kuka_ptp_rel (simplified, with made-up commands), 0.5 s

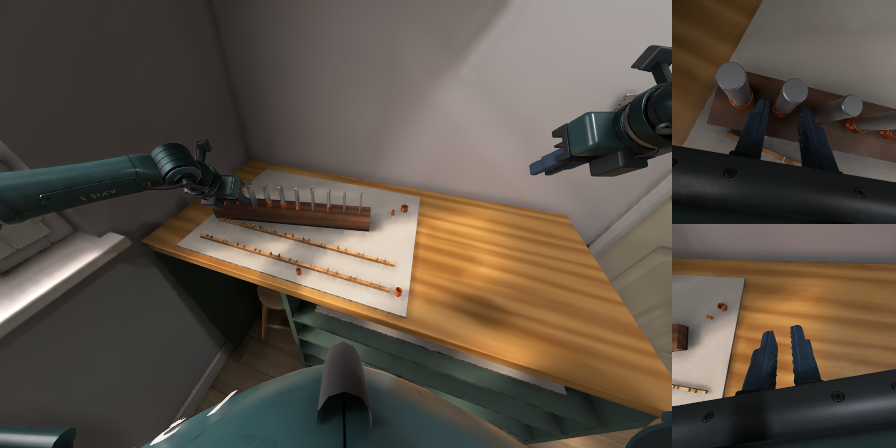R joints 126 79 -102 120 -99 76 42, 473 -349 232, 64 0 -76, 0 -100 0, 15. L joints 95 57 -102 100 -117 54 49, 595 279 65, 61 -6 -79, -8 -100 1, 29. Torso joints 265. Base. Head 1 42. Camera 113 2 418, 74 2 -67, 3 -100 0

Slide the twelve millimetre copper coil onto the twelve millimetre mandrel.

R: PTP_REL {A1 0.15, A2 -0.18, A3 0.13, A4 -0.25, A5 0.24, A6 0.21, A7 -0.12}
L: PTP_REL {A1 5.58, A2 3.61, A3 0.78, A4 16.51, A5 8.29, A6 0.03, A7 -11.11}
SET_torso({t1 -2.1})
